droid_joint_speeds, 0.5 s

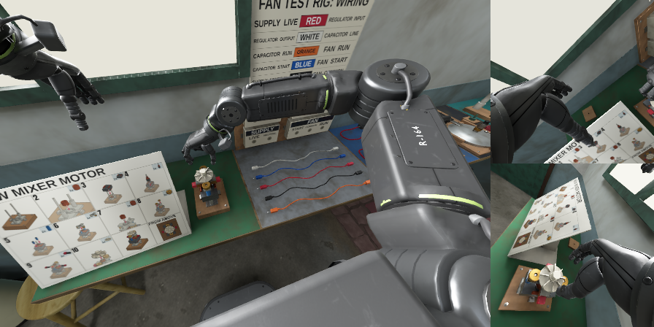R joints 106 34 -106 107 100 -41 2, 486 -1 1027, 0 3 -100, 38 93 3, 54, tips 13 6 105, 20 73 106, 6 73 105, -8 34 55, -18 32 49. L joints 150 44 -124 110 100 -68 59, 500 178 1219, 0 0 -100, -100 0 0, 81, tips 13 10 103, 18 -89 104, 3 -90 105, -11 -90 102, -24 -88 86. Torso joints 723. Base. Camera 129 -23 1391, 63 -20 -75, -31 -95 0

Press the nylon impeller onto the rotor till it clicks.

[0.14, 0.17, 0.14, 0.01, 0.24, -0.23, -0.16, 0.25, 0.000, 0.000, 0.000, 0.000, 0.000, 0.000, 0.000, 0.000, 0.000, 0.000, 0.000, 0.000, -0.001, 0.002, 0.002, 0.00, 0.00, 0.00, -0.01, 0.00, 0.00, -0.01, 0.00, 0.000, 0.000, 0.000, 0.000, 0.000, 0.000, 0.000, 0.000, 0.000, 0.000, 0.000, 0.000, 0.000, 0.000, 0.000, -0.002, 0.000, 0.000, 0.000]
